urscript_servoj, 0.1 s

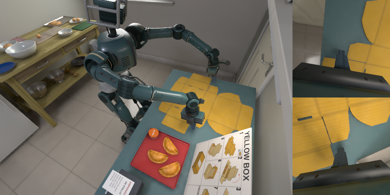R joints 102 23 -125 61 -72 60 -52, 637 -212 27, 21 -1 -98, 97 -8 21, 0. L joints 95 25 -112 54 -83 61 24, 673 227 32, 30 -1 -95, -9 -100 -1, 0. Torso joints 371. Base. Camera 649 -699 755, -36 58 -73, 89 46 -7
servoj([1.7793, 0.4039, -2.1828, 1.0664, -1.2575, 1.0506, -0.9068]) # right
rq_move(255) # right
servoj([1.6558, 0.4359, -1.9506, 0.9427, -1.4411, 1.0652, 0.4195]) # left
rq_move(255) # left
set_torso([0.371])
set_base([0.000, 0.000, 0.0000])

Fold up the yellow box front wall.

servoj([1.7586, 0.4001, -2.1906, 1.0786, -1.2730, 1.0220, -0.8846]) # right
servoj([1.6356, 0.4383, -1.9594, 0.9585, -1.4563, 1.0377, 0.4397]) # left
